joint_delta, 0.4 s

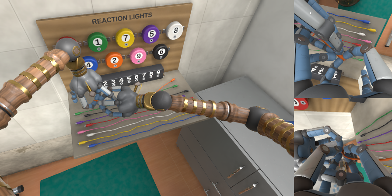R joints 34 52 -90 109 30 -35 -111, 711 179 174, 51 79 -34, -72 19 -66, 15, tips 0 -17 179, 18 0 179, 0 18 179, -18 0 179. L joints 44 82 -88 87 93 -90 10, 731 208 160, -11 -16 -98, -84 55 0, 7, tips 0 13 162, 116 0 177, 0 -13 161, -115 0 177. Torso joints 393. Base. Camera 169 184 821, 60 -24 -77, -33 -94 4

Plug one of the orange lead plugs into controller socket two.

R500499500500499501500487t500504500i491500500m500491500r509500500 L500500500500500500500493t500494496i500500500m500510493r499500500 B500500500
